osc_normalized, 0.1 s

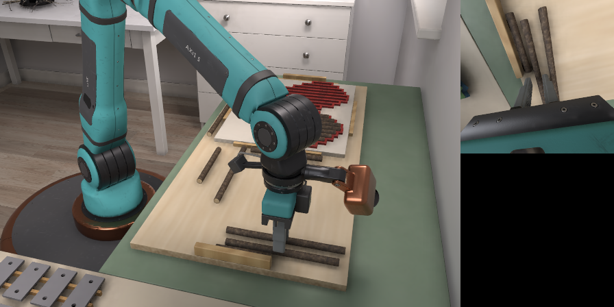R 485 -560 53, 0 0 -100, 35 94 0, 22. Camera 372 -1155 603, 4 85 -52, 100 -6 -2

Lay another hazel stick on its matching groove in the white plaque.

[0.001, 0.005, -0.029, 0.000, 0.000, 0.000, 0.60]
